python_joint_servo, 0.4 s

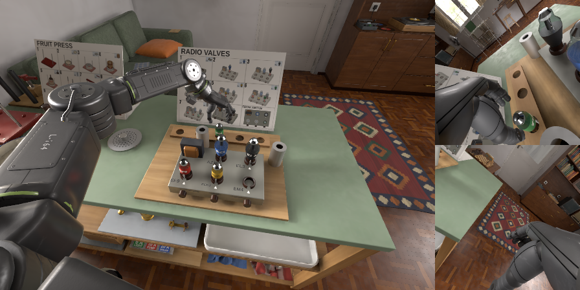R joints 16 142 -48 129 -38 11 159, 347 -449 184, 0 0 -100, 100 0 0, 81, tips 13 -10 103, 18 89 104, 3 90 105, -11 90 102, -24 88 86. L joints 88 37 -95 59 121 -58 -53, 643 196 105, 0 0 -100, -43 91 0, 49, tips 12 -9 105, 18 -70 105, 3 -70 105, -11 -71 102, -23 -72 92. Torso joints 665. Base. Head 19 46. Camera 129 25 536, 66 23 -72, 32 -95 0
right.servo_j([0.273, 2.473, -0.844, 2.252, -0.661, 0.184, 2.776])
right.gripper.move(0.081)
right.move_thumb(0.013, -0.010, 0.103)
right.move_index(0.018, 0.089, 0.104)
right.move_middle(0.003, 0.090, 0.105)
right.move_ring(-0.011, 0.090, 0.102)
right.move_little(-0.024, 0.088, 0.086)
left.servo_j([1.536, 0.645, -1.660, 1.032, 2.106, -1.015, -0.917])
left.gripper.move(0.049)
left.move_thumb(0.012, -0.009, 0.105)
left.move_index(0.018, -0.070, 0.105)
left.move_middle(0.003, -0.070, 0.105)
left.move_ring(-0.011, -0.071, 0.102)
left.move_little(-0.023, -0.072, 0.092)
torso.move(0.665)
base.move(0.000, 0.000, 0.000)
head.move(0.331, 0.802)

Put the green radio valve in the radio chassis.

right.servo_j([0.276, 2.474, -0.843, 2.252, -0.660, 0.187, 2.776])
left.servo_j([1.489, 0.627, -1.683, 0.999, 2.130, -0.967, -0.967])
left.gripper.move(0.040)
left.move_thumb(0.012, -0.013, 0.105)
left.move_index(0.018, -0.064, 0.105)
left.move_middle(0.004, -0.065, 0.105)
left.move_ring(-0.011, -0.066, 0.102)
left.move_little(-0.023, -0.067, 0.092)
torso.move(0.664)
